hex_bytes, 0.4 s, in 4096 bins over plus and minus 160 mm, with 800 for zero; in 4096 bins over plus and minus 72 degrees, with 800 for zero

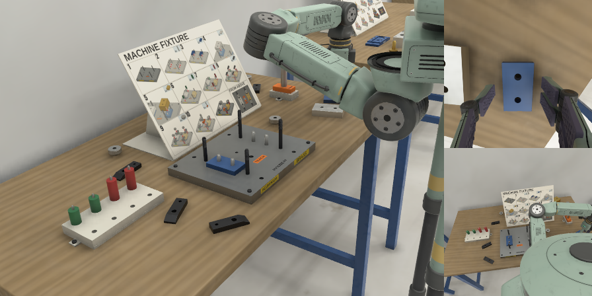R 336 549 1431, 0 100 0, 24 0 97, 70. Base. Camera 581, -3 45 89, 100 6 0

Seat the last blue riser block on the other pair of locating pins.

7FE80086A800800800AB1800800800
